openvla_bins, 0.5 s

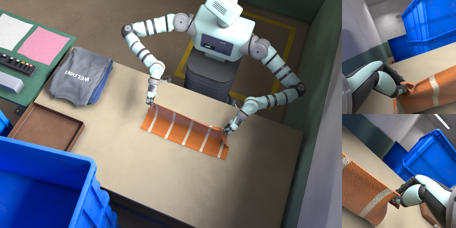R -112 -59 1970, -7 70 71, -37 64 -67, 0, tips 12 34 105, 19 42 105, 2 40 104. L 293 92 1911, -59 43 68, 23 -72 66, 1, tips 11 -27 105, 18 -40 105, 3 -42 106. Base. Camera 2671, 5 -47 -88

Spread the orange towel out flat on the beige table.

143 108 175 120 125 129 0 128 128 128 128 128 128 128 128 128 142 108 175 121 123 124 1 128 128 128 128 128 128 128 128 128 128 128 128
